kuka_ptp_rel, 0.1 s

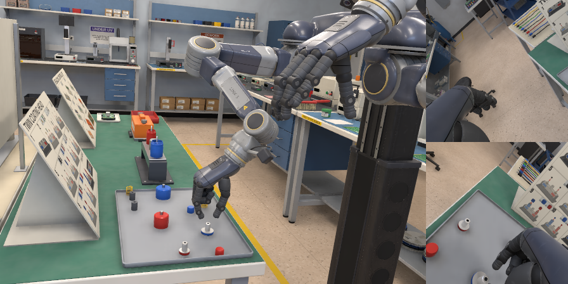R joints -6 88 -118 97 47 -77 118, 409 70 917, 0 -1 -100, 100 0 0, 11, tips 15 29 124, 15 65 125, 6 43 74, -10 40 66, -21 39 60. L joints 94 88 -46 112 94 -96 18, 361 381 1226, 0 0 -100, -100 0 0, 96, tips 15 12 123, 21 -106 124, 4 -106 125, -13 -107 122, -28 -104 102. Torso joints 645. Base. Camera 664 867 1314, -29 -92 -26, -96 28 8

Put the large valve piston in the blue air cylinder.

R: PTP_REL {A1 -0.23, A2 -0.98, A3 -0.50, A4 -0.67, A5 -0.87, A6 0.30, A7 0.32}
